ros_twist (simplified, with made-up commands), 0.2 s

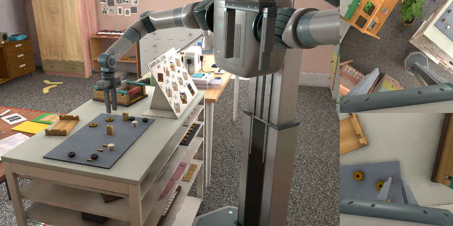R 464 -539 43, 0 0 -100, -86 -51 0, 34. L 384 419 495, 0 0 -100, 0 -100 0, 128. Base. Camera 924 1087 698, -41 -83 -38, -89 45 -2

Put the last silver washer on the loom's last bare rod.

right_twist: {linear: {x: -0.004, y: 0.001, z: -0.045}, angular: {x: 0.00, y: 0.00, z: 0.00}}
right_gripper: {position: 0.034}
left_twist: {linear: {x: 0.000, y: 0.000, z: 0.000}, angular: {x: 0.00, y: 0.00, z: 0.00}}
left_gripper: {position: 0.128}
cmd_vel: {linear: {x: 0.000, y: 0.000}, angular: {z: 0.00}}
